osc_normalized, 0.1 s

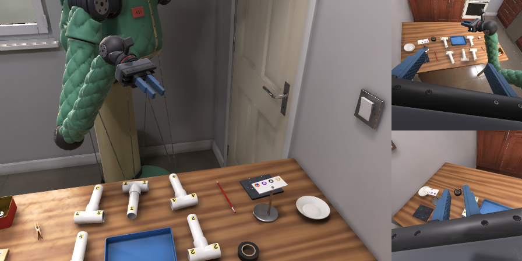R 598 -544 1229, 89 -24 -39, -23 -97 6, 24. L 464 -39 1500, 30 -81 -50, -94 -34 -1, 110. Camera 1092 -1199 1590, -42 75 -51, 87 49 0

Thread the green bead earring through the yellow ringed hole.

[0.080, 0.063, -0.088, 0.027, 0.040, -0.018, 0.56, 0.000, -0.001, 0.000, 0.000, 0.000, 0.000, -1.00]
